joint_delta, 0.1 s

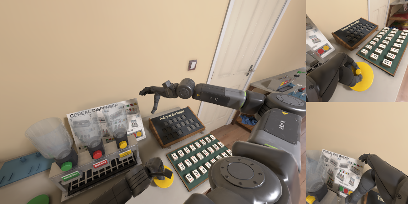R joints 61 95 -58 116 -94 28 -136, 462 -371 346, 35 49 -80, 94 -19 30, 96, tips 15 -22 117, 21 116 118, 4 116 119, -13 117 116, -28 112 97. L joints 47 -7 -89 92 29 -57 64, 233 -284 77, -30 -30 -91, -71 71 0, 6, tips 15 -31 124, 16 -61 125, 7 -44 64, -10 -41 57, -21 -40 52. Torso joints 344. Base. Head -41 32. Camera 63 -64 676, 63 -56 -54, -66 -75 1

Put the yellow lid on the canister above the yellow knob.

R500500500500500501500500t500500500i500501499m500501500r500500500l500501499 L570502527542564457513494t501489497i501510497m500500499r499499499l500500500 B500500500 E501500
